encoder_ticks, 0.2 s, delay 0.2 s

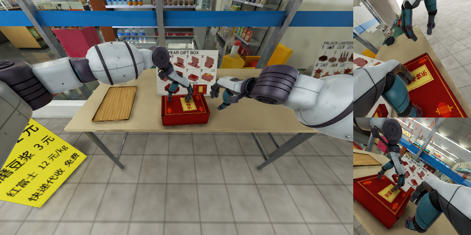R joints 97 67 -68 134 42 -64 58, 659 -193 983, 25 7 -97, 93 24 26, 49, tips 22 23 153, 30 93 154, 6 93 154. L joints 116 32 -90 90 97 -58 -22, 766 -14 911, -2 9 -100, -24 97 10, 86, tips 21 -5 153, 30 -113 154, 6 -109 154. Torso joints 395. Base. Head 0 48. Camera 226 0 1344, 67 0 -74, 0 -100 0
3154,2813,1270,3573,2522,1320,2711,49,22,23,153,30,93,154,6,93,154,3365,2415,1025,3074,3156,1386,1802,86,21,-5,153,30,-113,154,6,-109,154,395,0,0,2048,2048,2594

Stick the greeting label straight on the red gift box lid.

3163,2906,1283,3539,2643,1441,2567,49,22,23,153,30,93,154,6,93,154,3367,2404,1014,3059,3153,1371,1804,88,21,-5,153,31,-112,155,4,-114,156,394,0,0,2048,2048,2593
